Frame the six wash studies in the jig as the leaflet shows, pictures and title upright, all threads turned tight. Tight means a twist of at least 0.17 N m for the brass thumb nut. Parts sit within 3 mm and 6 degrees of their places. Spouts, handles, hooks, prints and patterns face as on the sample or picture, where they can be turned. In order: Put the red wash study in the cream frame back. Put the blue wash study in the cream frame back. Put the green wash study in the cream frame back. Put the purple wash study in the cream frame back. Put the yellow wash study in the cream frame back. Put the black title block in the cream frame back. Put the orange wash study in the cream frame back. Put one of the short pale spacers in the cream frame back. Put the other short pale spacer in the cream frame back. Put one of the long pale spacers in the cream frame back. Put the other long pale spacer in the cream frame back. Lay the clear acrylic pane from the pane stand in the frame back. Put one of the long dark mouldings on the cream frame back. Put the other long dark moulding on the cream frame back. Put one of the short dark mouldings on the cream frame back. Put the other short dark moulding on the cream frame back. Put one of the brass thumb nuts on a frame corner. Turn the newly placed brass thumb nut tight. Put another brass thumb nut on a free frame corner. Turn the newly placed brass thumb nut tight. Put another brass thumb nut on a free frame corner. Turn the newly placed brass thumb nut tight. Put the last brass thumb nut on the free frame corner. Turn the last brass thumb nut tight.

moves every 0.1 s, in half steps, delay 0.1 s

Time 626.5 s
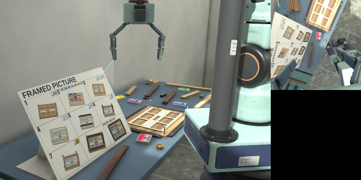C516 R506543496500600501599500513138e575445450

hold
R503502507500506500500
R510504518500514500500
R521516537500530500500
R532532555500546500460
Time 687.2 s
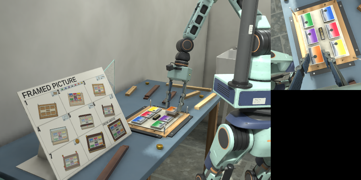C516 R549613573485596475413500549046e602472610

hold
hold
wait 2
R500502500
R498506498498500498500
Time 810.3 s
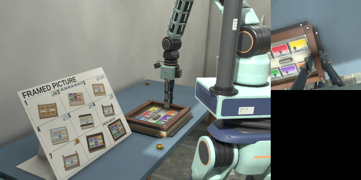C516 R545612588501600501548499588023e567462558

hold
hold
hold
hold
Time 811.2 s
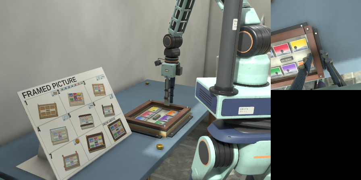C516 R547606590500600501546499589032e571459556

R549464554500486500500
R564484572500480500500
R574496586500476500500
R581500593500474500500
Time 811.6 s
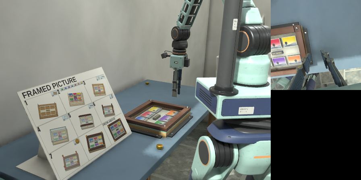C516 R560601604500600501533499594039e582458561

R583500593500474500500
R583500593500476500500
R585500595500476500500
R583502593502474500500
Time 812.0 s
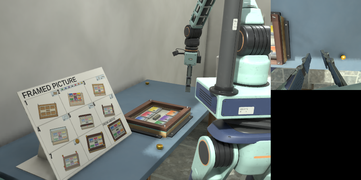C516 R579601625500600500515500599039e596464571

R580506591502474500500
R574514584502476500500
R561528568502482500500
R545538549502486500500
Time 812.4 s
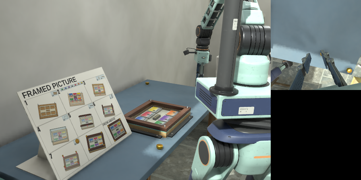C516 R595605642500600499497501600039e608474580

R522536528502492500500
R508524511
R502512502
hold
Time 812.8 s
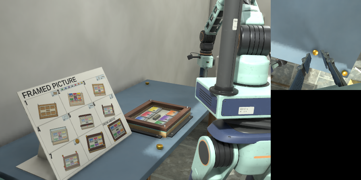C516 R599610646500600500493500600039e610479584

R498500500
hold
hold
hold
R500506498500494500500
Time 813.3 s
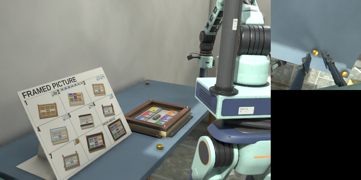C516 R598610646500600500494500600039e609479584

R501516496500490500500
R501528496500492500500
R500536498
R500532500
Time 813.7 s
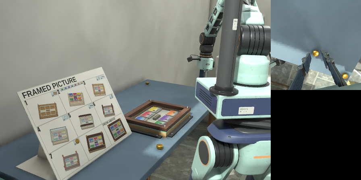C516 R598615645500600500488500599039e610482586

R500520500
R500508500
hold
R500500500
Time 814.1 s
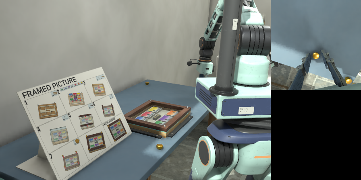C516 R599618645500600500488500599039e610484587

R498500500500500500472
hold
R500500500
hold
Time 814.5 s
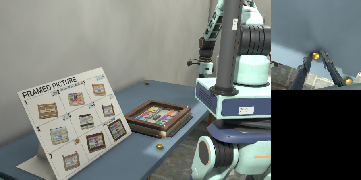C516 R598618645500600500488500599024e610484587

hold
hold
hold
hold
R500486500
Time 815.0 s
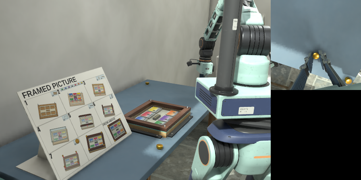C516 R598618645500600500488500599023e610484587

R498468498500498500500
R485440490500488500500e490458474
R471420479500476500500
R446414466500458498500
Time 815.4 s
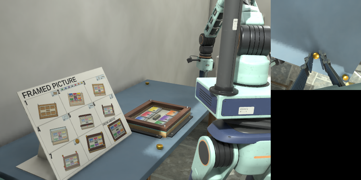C516 R596609644500600501482499598023e608475581

R426424451498442498500
R408450438498432500500
R399476432498428500500
R397492432500426500500
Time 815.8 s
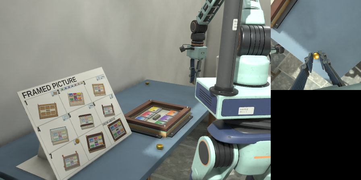C516 R579595633501600500442500581023e603465573

R395498430500426500500
R397500428500426500500
R397498430500426502500
R395500430498426502500
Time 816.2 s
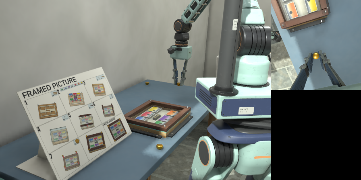C516 R556595618501600501407501537023e596463570

R399502432500428500500
R402506435500430500500
R412510438500434502500
R432526454500446502500
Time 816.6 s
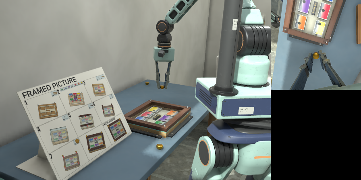C516 R534596603501600501401502483023e587465571

R452538467500460502500
R474534482500480502500
R489524492500492502500
hold
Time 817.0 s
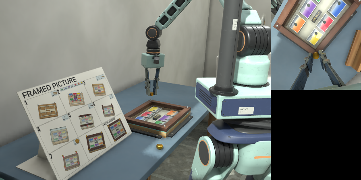C516 R525603597501600501409501459023e581470574

hold
R500500500
hold
R500500502
R501502506500502498500
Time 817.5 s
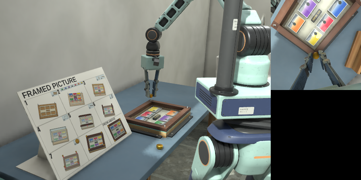C516 R525604597500600501409501458023e581470574

R503504509
R501504510500502500500
R502504510500504500500
R501508508
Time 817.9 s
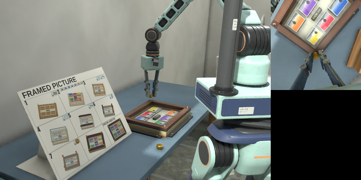C516 R525604599501600501408501460023e581472575

R499510506
R499510504
R502510500
R502510500
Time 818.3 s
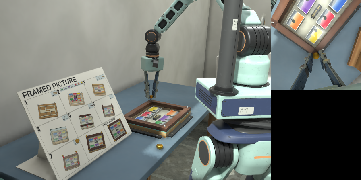C516 R525606600501600501408501461023e580473576

R500508500
hold
hold
hold
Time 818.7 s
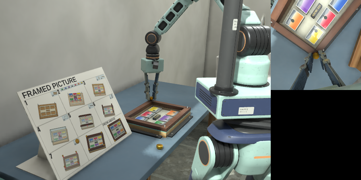C516 R525608600501600501408501461023e580474576

R500500500500544500500
R500502500500588500500
R500502500500604500500
R502502500500604500500
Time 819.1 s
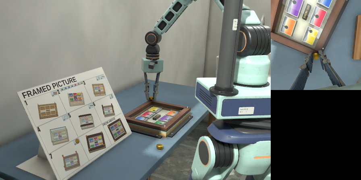C516 R525608600501600501400501501023e576472573

R502502500500606498500
R502502500500606498500e462488470
R504504501500606498500
R504504501500604498500
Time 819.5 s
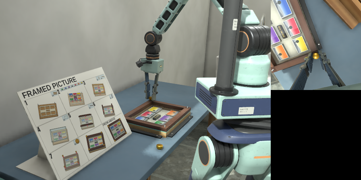C516 R525607600500600501432500573023e569469567

R504504501500604498500
R504504499500606498500
R506504499500606498500
R506506499498604498500
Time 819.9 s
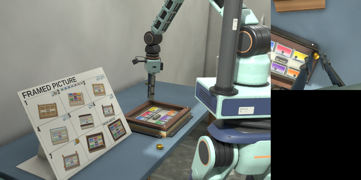C516 R525607600500600501504499600023e562468561

R506506499498604498500
R507506497500604498500
R507506497498606498500
R507506497498604498500
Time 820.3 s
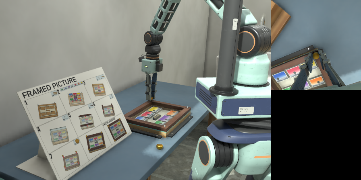C516 R525607600500600502574499567023e556468556

R507508497500606498500
R507508497500606498500
R507508497498604498500
R507508497498604498500e464514472
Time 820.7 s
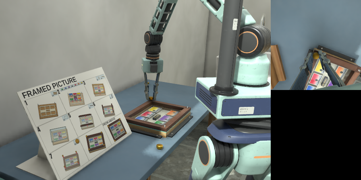C516 R525607600500600501600500493023e550469551

R507508497500604498500e464516470
R507508497500604498500e466516473
R507510497500604498500e465518475
R507510497500604498500e466520473
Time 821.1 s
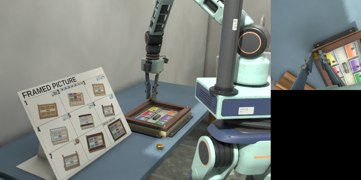C516 R525607600500600501566501425023e543472544

R506510499500606498500
R506510499500606498500
R506510499500604498500
R506510499500604498500
